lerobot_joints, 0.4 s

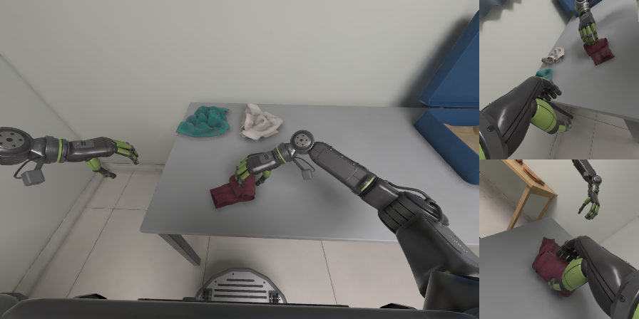R joints 50 32 -59 87 106 -67 -67, 431 -24 809, -7 31 -95, -20 93 32, 51, tips 14 14 125, 21 80 126, 4 80 126, -13 81 122, -27 83 109. L joints 49 91 -60 104 128 -45 -57, 419 373 899, 12 -16 -98, -63 75 -20, 60, tips 15 -10 125, 21 -84 126, 4 -84 125, -12 -85 121, -28 -87 109. Torso joints 367. Base. Head 1 50. Camera 99 4 1331, 64 2 -77, 3 -100 0
{"right_j1.pos": 49.7, "right_j2.pos": 32.0, "right_j3.pos": -59.3, "right_j4.pos": 86.8, "right_j5.pos": 106.3, "right_j6.pos": -66.5, "right_j7.pos": -67.2, "right_grip.pos": 53, "right_thumb_x.pos": 14.4, "right_thumb_y.pos": 13.7, "right_thumb_z.pos": 124.7, "right_index_x.pos": 21.1, "right_index_y.pos": 79.9, "right_index_z.pos": 125.5, "right_middle_x.pos": 3.6, "right_middle_y.pos": 80.0, "right_middle_z.pos": 125.6, "right_ring_x.pos": -12.7, "right_ring_y.pos": 80.7, "right_ring_z.pos": 121.8, "right_little_x.pos": -27.4, "right_little_y.pos": 82.9, "right_little_z.pos": 109.3, "left_j1.pos": 49.3, "left_j2.pos": 91.2, "left_j3.pos": -60.0, "left_j4.pos": 104.0, "left_j5.pos": 128.0, "left_j6.pos": -44.9, "left_j7.pos": -56.8, "left_grip.pos": 62, "left_thumb_x.pos": 15.1, "left_thumb_y.pos": -9.6, "left_thumb_z.pos": 124.7, "left_index_x.pos": 20.9, "left_index_y.pos": -84.3, "left_index_z.pos": 125.5, "left_middle_x.pos": 4.0, "left_middle_y.pos": -84.4, "left_middle_z.pos": 125.3, "left_ring_x.pos": -12.3, "left_ring_y.pos": -84.8, "left_ring_z.pos": 121.4, "left_little_x.pos": -27.6, "left_little_y.pos": -87.1, "left_little_z.pos": 109.2, "t1.pos": 367.0, "forward.pos": 0.0, "left.pos": 0.0, "turn_left.pos": 0.0, "pan.pos": 1.5, "tilt.pos": 49.9}

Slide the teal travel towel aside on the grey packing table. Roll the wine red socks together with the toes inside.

{"right_j1.pos": 49.3, "right_j2.pos": 31.6, "right_j3.pos": -59.8, "right_j4.pos": 86.3, "right_j5.pos": 105.1, "right_j6.pos": -66.0, "right_j7.pos": -67.6, "right_grip.pos": 46, "right_thumb_x.pos": 15.0, "right_thumb_y.pos": 18.3, "right_thumb_z.pos": 124.2, "right_index_x.pos": 21.1, "right_index_y.pos": 76.9, "right_index_z.pos": 125.0, "right_middle_x.pos": 3.6, "right_middle_y.pos": 77.5, "right_middle_z.pos": 125.1, "right_ring_x.pos": -12.7, "right_ring_y.pos": 78.7, "right_ring_z.pos": 121.8, "right_little_x.pos": -27.4, "right_little_y.pos": 80.9, "right_little_z.pos": 109.3, "left_j1.pos": 49.3, "left_j2.pos": 91.2, "left_j3.pos": -60.0, "left_j4.pos": 104.0, "left_j5.pos": 128.0, "left_j6.pos": -44.9, "left_j7.pos": -56.8, "left_grip.pos": 63, "left_thumb_x.pos": 15.3, "left_thumb_y.pos": -8.8, "left_thumb_z.pos": 124.7, "left_index_x.pos": 20.8, "left_index_y.pos": -84.5, "left_index_z.pos": 125.5, "left_middle_x.pos": 4.0, "left_middle_y.pos": -84.0, "left_middle_z.pos": 125.3, "left_ring_x.pos": -12.4, "left_ring_y.pos": -84.6, "left_ring_z.pos": 121.4, "left_little_x.pos": -27.6, "left_little_y.pos": -87.0, "left_little_z.pos": 109.2, "t1.pos": 367.0, "forward.pos": -0.1, "left.pos": 0.0, "turn_left.pos": 0.0, "pan.pos": 1.5, "tilt.pos": 50.0}
